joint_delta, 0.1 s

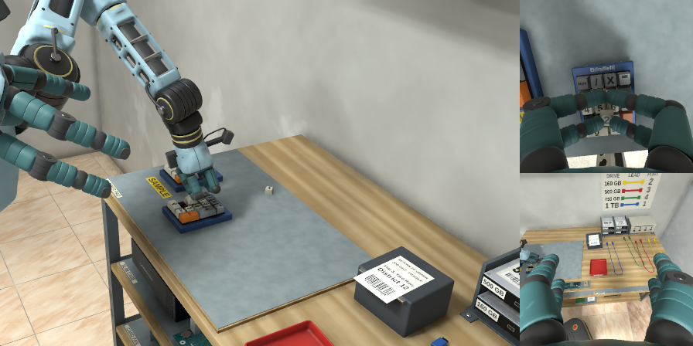R joints 77 36 -29 122 84 -84 112, 430 -33 464, 48 74 -48, 84 -55 -1, 112, tips 19 -66 131, 19 66 131, -19 66 131, -19 -66 131. L joints 51 136 -92 138 -108 44 -23, 192 505 56, 13 17 -98, 81 -58 0, 0, tips 19 6 108, 19 -7 108, -19 -10 109, -19 11 109. Torso joints 714. Base. Camera 805 -400 705, -41 78 -48, 87 49 5

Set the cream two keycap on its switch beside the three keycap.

L513510478518467520577501t500499500i500501499m500503498r500497498 B500500500
